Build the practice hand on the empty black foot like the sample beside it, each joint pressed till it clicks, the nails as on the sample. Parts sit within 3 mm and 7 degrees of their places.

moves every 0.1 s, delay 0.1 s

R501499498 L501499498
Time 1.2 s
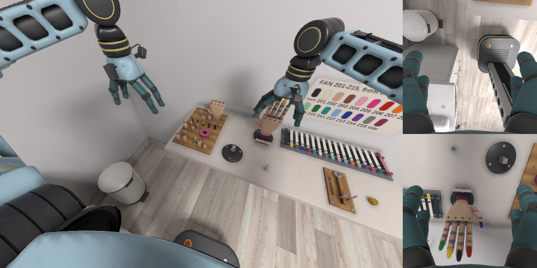C549 R565572339500600500406500533112t519434631i519566631m481566631r481434631e595528269 L453557337500600500594500467112t519566631i519434631m481434631r481566631e395522291

R501497499 L500497498
R501490499e499491501 L500490498e501490501
R500481499e499482501 L500480499e501480501
R500472498e499473501 L501471499e502472501
R500468498e498472501 L501468498e502470501
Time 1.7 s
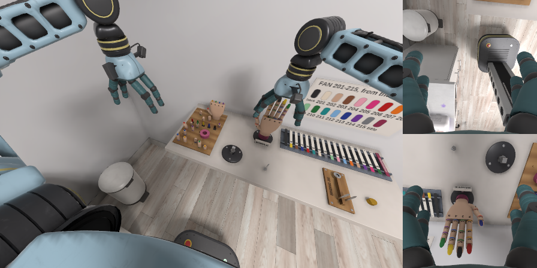C549 R565571339500600500406500533112t519434631i519566631m481566631r481434631e595528269 L453556337500600500594500467112t519566631i519434631m481434631r481566631e395522291

R501468498e498472501 L501468498e502470501
R501472498e499474501 L501472499e501472501
R501481498e500478501 L501481499e500477501
hold
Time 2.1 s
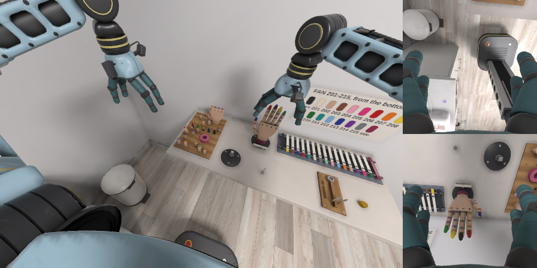C549 R565570339500600500406500533112t519434631i519566631m481566631r481434631e595527269 L453556337500600500594500467112t519566631i519434631m481434631r481566631e395521291

hold
hold
hold
B501500500
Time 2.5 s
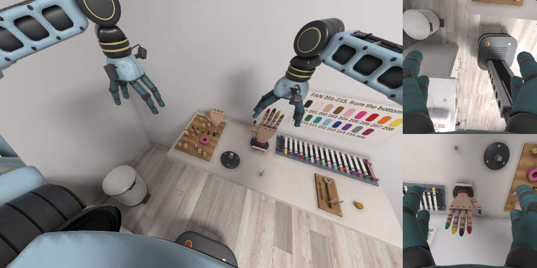C549 R565572338500600500406500533112t519434631i519566631m481566631r481434631e596528269 L453557337500600500594500467112t519566631i519434631m481434631r481566631e395522291

B507500498
B518501494
B531501490
L502501504 B540501488
